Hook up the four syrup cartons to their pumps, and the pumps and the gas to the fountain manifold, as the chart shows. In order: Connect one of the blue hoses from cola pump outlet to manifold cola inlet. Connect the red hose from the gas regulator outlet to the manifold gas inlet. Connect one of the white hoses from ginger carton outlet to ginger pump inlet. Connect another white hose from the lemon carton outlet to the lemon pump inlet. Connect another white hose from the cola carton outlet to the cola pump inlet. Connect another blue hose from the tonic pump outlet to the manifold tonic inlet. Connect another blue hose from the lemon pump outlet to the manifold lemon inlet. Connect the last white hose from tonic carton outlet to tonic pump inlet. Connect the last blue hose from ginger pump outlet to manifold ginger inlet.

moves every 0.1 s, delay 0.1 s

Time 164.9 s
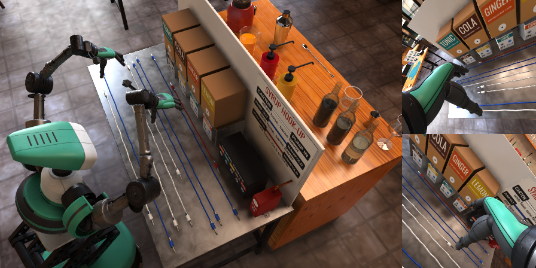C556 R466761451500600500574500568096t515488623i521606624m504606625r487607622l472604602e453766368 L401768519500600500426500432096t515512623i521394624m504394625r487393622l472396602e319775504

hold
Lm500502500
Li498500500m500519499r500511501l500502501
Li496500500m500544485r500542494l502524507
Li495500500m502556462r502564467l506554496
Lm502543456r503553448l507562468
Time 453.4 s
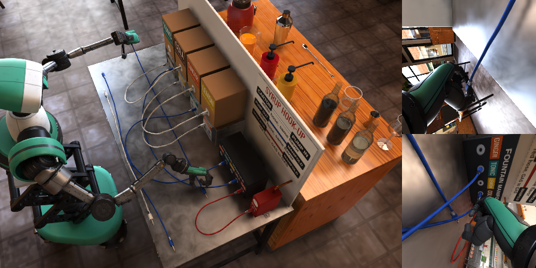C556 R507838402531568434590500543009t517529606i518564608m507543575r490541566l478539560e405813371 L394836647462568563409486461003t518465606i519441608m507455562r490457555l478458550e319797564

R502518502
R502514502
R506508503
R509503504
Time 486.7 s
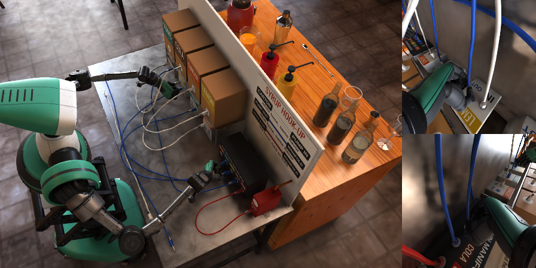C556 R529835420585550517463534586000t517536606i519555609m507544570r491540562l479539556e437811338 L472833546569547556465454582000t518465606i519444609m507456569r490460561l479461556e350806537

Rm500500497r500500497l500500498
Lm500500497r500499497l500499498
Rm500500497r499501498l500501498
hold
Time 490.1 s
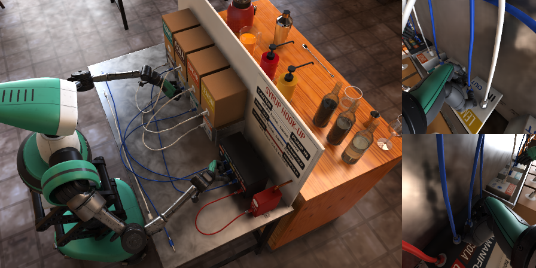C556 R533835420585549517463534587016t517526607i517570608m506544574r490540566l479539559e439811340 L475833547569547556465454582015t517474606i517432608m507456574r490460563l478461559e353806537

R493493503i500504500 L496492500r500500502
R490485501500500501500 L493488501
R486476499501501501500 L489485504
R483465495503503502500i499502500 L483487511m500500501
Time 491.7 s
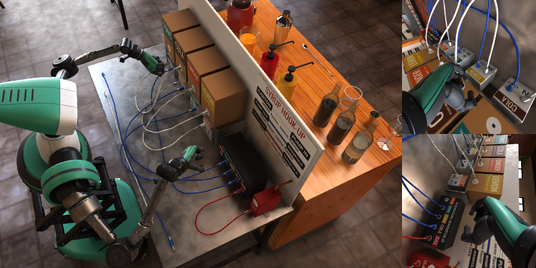C556 R506787409576564509488500599015t517526607i518569608m506544574r490540566l479539559e434796322 L453800560567550555460461583015t517474606i517432608m507456574r490460566l478461559e335788544

L488483496485491496500
L487483496485490496500
L487483496485490496500
L488484496485491496500
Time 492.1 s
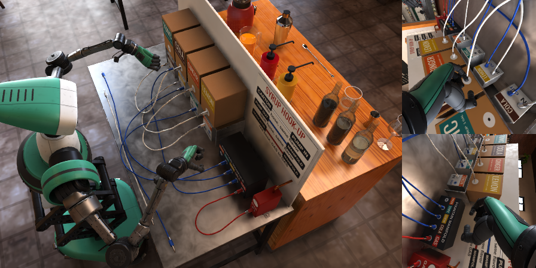C556 R506787409576564509488500599015t517526607i518569608m506544574r490540566l479539559e434796322 L448792558562558553446482583015t517474606i517432608m507456574r490460566l478461559e328782544

L489485497486491496500
L493490498492494497500
hold
hold
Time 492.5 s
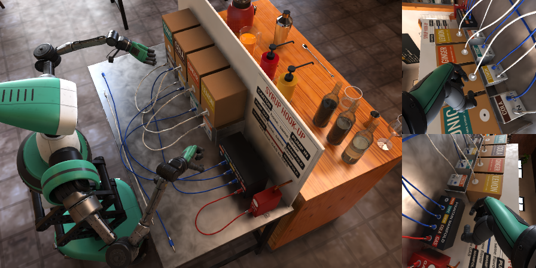C556 R506787409576564509488500599015t517526607i518569608m506544574r490540566l479539559e434796322 L443787557559564549436500577015t517474606i517432608m507456574r490460566l478461559e320769543

hold
hold
hold
B497501500
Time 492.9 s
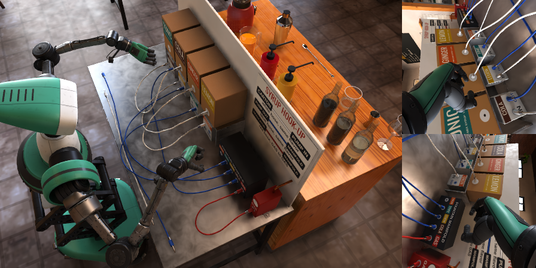C556 R506787409576564509488500599015t517526607i518569608m506544574r490540566l479539559e434796322 L443787557559564549436500577015t517474606i517432608m507456574r490460566l478461559e319768543

B490503500
B479507500
B468511500
B459515500
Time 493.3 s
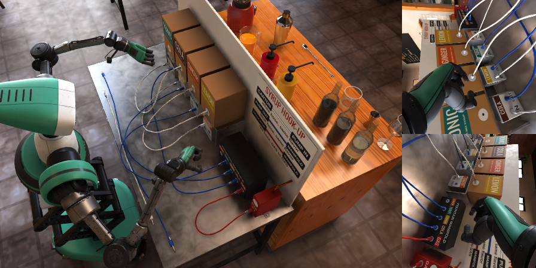C556 R502788409576565509488500599015t517526607i518569608m506544574r490540566l479539559e429796322 L440787556559564549436500577015t517474606i517432608m507456574r490460566l478461559e315769543

B451517500
B445519500
B441520500
B438521500
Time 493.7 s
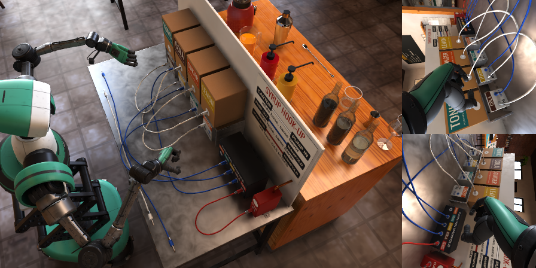C556 R479787407576564509488500599015t517526607i518569608m506544574r490540566l479539559e407796320 L417787554559564549436500577015t517474606i517432608m507456574r490460566l478461559e293768541

R499499500 B438521500
B441521500
B445519500
B452517500
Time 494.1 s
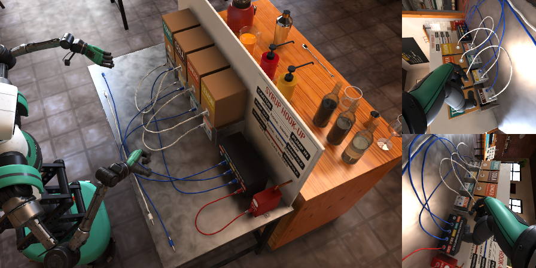C556 R451786404576564509488500599015t517526607i518569608m506544574r490540566l479539559e379796317 L388786552559564549436500577015t517474606i517432608m507456574r490460566l478461559e265768538

B460514501
B469510500
B480506500
B491503500
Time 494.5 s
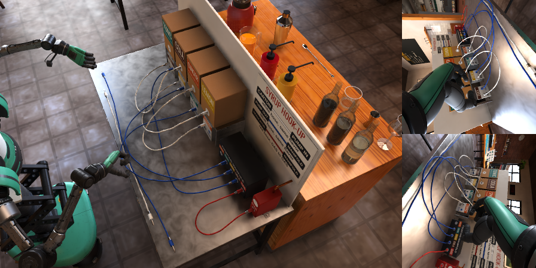C556 R432786403576564509488500599015t517526607i518569608m506544574r490540566l479539559e361796316 L369786550559564549436500577015t517474606i517432608m507456574r490460566l478461559e246768536

hold
hold
hold
hold
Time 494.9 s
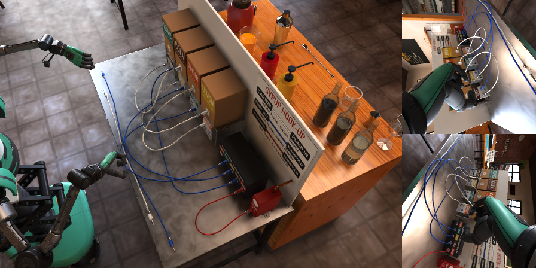C556 R430787403576564509488500599015t517526607i518569608m506544574r490540566l479539559e358796315 L367787550559564549436500577015t517474606i517432608m507456574r490460566l478461559e243768536

R501505495500508500500i500497500 L499508500500493500500t500498500i500502500
R505512491500516500500t500503500i500496500 L502518500499486501500i500502499
R507515489500518500500 L504521499499484501500t500491497i501508497m500500498r500500498l501500499
R507514490501518501500t500501499i500497499 L504520499500484500500t500498500i500501500m499500500r500500501l501500500
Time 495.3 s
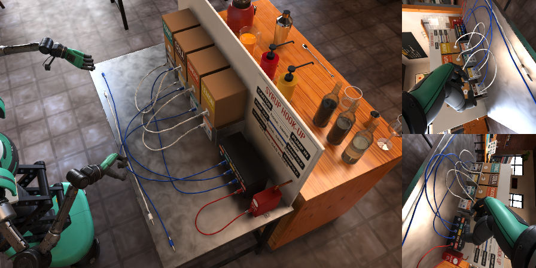C556 R431789400576564500500500600014t517526607i518567608m506544574r490540566l479539559e357796315 L367791550553565554428500570013t517473606i517433607m507456574r490460566l478461559e243768536

R506513490501519501500t500505498i501493497m500500498r500501498l500500499 L503519500500483500500t500494498i501506498m500500498r500500499l500500499
R506514489500519500500t500501500i500499499m501500500r499500500l500500501 L503519500499483500500t500503502i500498502m500500501r500500501l500500501
R506514489500518500500t500503499i500496498m500500499r500500499l500500499 L503519500499483500500t500499500i500503500m500500499r500500499l500501500
R506514490500518500500t500499501i499503501m500500502r500500501l500500501 L503519500500483500500t500503502i499498502m500500501r500500501l500500501
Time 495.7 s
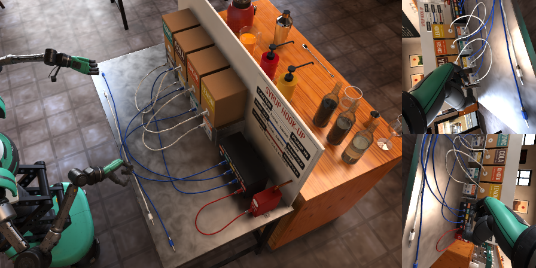C556 R434796395573566480528499596007t517531605i518561607m506544573r490540565l479539559e357798315 L368799551538566565413501550006t517468605i518438606m506456573r490460565l479461559e247780537

R507514490500519500500m500500501 L503519500500483500500
R507514490500519500500m500500501 L504519501500483500500
R507514489500518500500 L504520501500484501500t500501500i500499500
R507514489500518501500 L503520501500484501500
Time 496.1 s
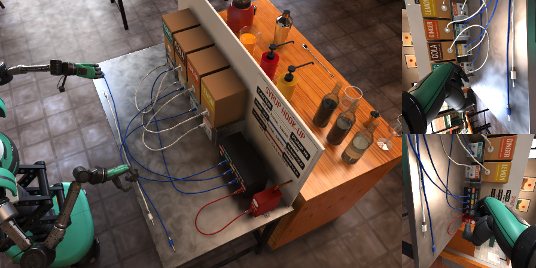C556 R437802390564566461553499585009t517530606i518564607m506544574r490540566l478539560e358803320 L369808551521566572404502526009t517470607i518436608m506456574r490460566l479461560e255793535

R507514489500518501500 L503520501500483500500
R508514489500519500500 L503520501500483500500
R508515489500518500500 L504519501500483501500
R508517488500517500500 L504520501500483501500
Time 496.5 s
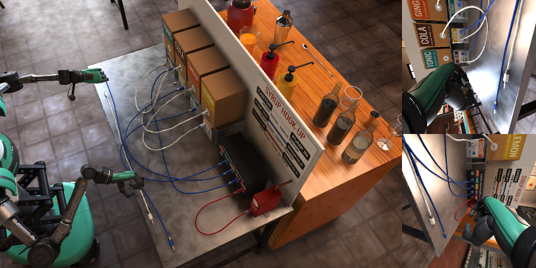C556 R440809384550568445575499567009t517530606i518564608m506544574r490540566l478539560e361807326 L370817552502567574400501502010t517470607i518436608m506456574r490460566l479461560e264804532

R508524486500516501500 L503520501500484500500
R509531484500514501500 L503520501500484500500
R510539482500512500500 L503519502499484500500
R510542482500510500500 L503518501499485501500
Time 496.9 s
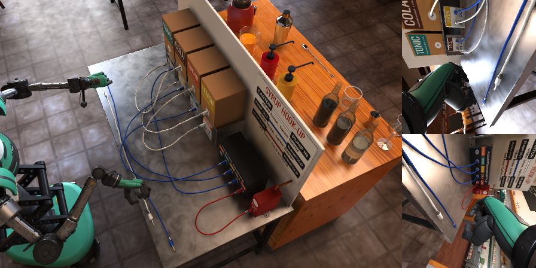C556 R443817379536568437587500549009t517530606i518564608m506544574r490540566l478539560e361811330 L371825553486568572402501480010t517470607i518436608m506456574r490460566l479461560e274812527

R506527488499506500500 L502511500500490501500
R502508495
hold
R499499500
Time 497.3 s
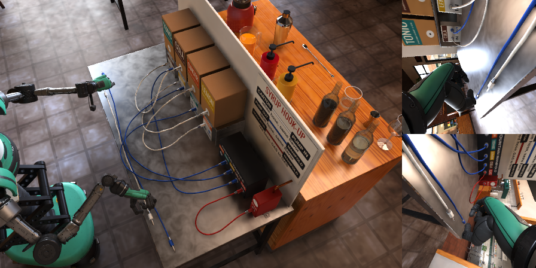C556 R446831372527568432593500538009t517530606i518564608m506544574r490540566l478539560e359814330 L371831553472568567408500462010t517470607i518436608m506456574r490460566l479461560e280815523

hold
hold
R502509500499499503500 L498512498
R504517500498499506500 L496524496500499500500
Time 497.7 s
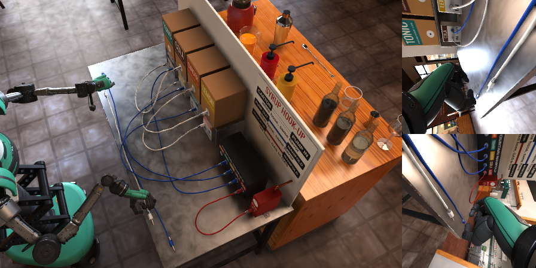C556 R446831372528568432593500538009t517530606i518564608m506544574r490540566l478539560e359814330 L371831553472568568407500462010t517470607i518436608m506456574r490460566l479461560e280815523

R505520500498499506500 L496528496500498500500
R505519500498499506500 L497524497
R504517500498499505500 L497520498
R503515500499499503500 L496515498
